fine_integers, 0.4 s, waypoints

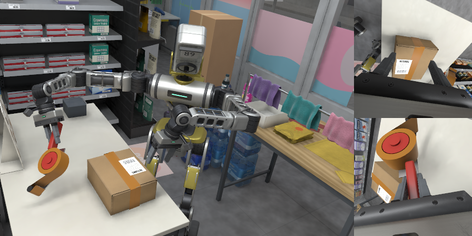R 495 -424 209, 32 41 -85, -1 -90 -43, 22. L 497 15 240, 7 -30 -95, 73 -63 26, 80. Base. Camera 1497 228 956, -88 -14 -46, -22 97 12
49506,-42395,20930,-26630,1090,-4407,2184,49741,1468,24043,25861,11500,-833,8014,0,0,0

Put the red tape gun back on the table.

52070,-42319,18885,-26827,-330,-6042,6,49703,1672,24215,25866,11506,-803,8014,0,0,2
